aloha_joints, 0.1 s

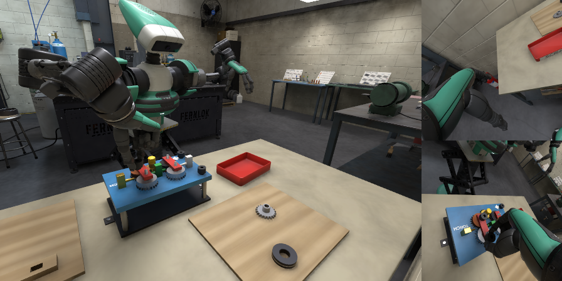R joints 128 64 -122 64 137 -106 -111, 461 -436 163, 0 0 -100, -37 93 0, 9, tips 14 30 124, 15 63 125, 7 45 63, -10 43 56, -22 42 51. L joints 89 77 -44 139 84 -97 57, 379 227 252, 1 0 -100, -100 0 -1, 96, tips 15 12 123, 21 -106 124, 4 -106 125, -13 -107 122, -28 -104 102. Torso joints 230. Base. Camera 828 -694 383, -51 78 -36, 83 55 3
[1.558, 1.352, -0.767, 2.426, 1.474, -1.694, 1.001, 1.00, 0.015, 0.012, 0.123, 0.021, -0.106, 0.124, 0.004, -0.106, 0.125, -0.013, -0.107, 0.122, -0.028, -0.104, 0.102, 2.231, 1.125, -2.133, 1.112, 2.398, -1.850, -1.933, 0.09, 0.014, 0.030, 0.124, 0.015, 0.063, 0.125, 0.007, 0.045, 0.063, -0.010, 0.043, 0.056, -0.022, 0.042, 0.051, 0.230, 0.000, 0.000, 0.000]

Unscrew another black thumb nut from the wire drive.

[1.558, 1.350, -0.768, 2.425, 1.472, -1.695, 1.001, 1.00, 0.015, 0.012, 0.123, 0.021, -0.106, 0.124, 0.004, -0.106, 0.125, -0.013, -0.107, 0.122, -0.028, -0.104, 0.102, 2.291, 1.298, -2.102, 1.249, 2.350, -1.640, -1.554, 0.00, 0.016, 0.048, 0.119, 0.018, 0.046, 0.119, 0.007, 0.045, 0.063, -0.010, 0.043, 0.056, -0.021, 0.042, 0.051, 0.230, 0.000, 0.000, 0.000]
